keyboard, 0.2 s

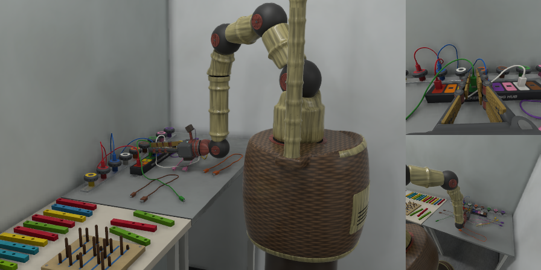R -196 665 2097, -92 13 36, 37 -1 93, 16. Base. Camera 734, 0 28 96, 100 0 0

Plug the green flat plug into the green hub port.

> f4 x16
